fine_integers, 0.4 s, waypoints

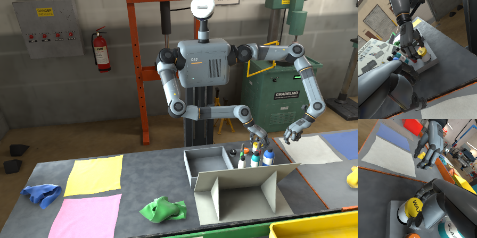R 378 251 912, 0 0 -100, 57 82 0, 45, tips 17 14 124, 26 77 124, 6 75 124, -14 43 56. L 408 430 942, 1 0 -100, -18 98 0, 44, tips 17 -16 124, 26 -77 125, 6 -77 124, -13 -41 66. Base. Camera 1511 -302 1782, -86 8 -50, 12 99 -4
37819,25087,91203,9332,29958,-33,4535,1730,1435,12361,2631,7719,12439,560,7520,12427,-1358,4308,5625,40821,43040,94160,-2875,31186,52,4408,1654,-1632,12371,2627,-7683,12453,560,-7699,12424,-1316,-4074,6630,0,0,0

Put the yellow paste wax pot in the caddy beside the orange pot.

37625,24833,91030,9331,29954,-14,3043,2044,4164,11831,2536,6286,12164,560,6223,12044,-1350,4316,5627,40810,42996,94195,-2876,31185,58,4399,1639,-1596,12370,2656,-7632,12453,560,-7704,12420,-1337,-4083,6581,6,1,-1
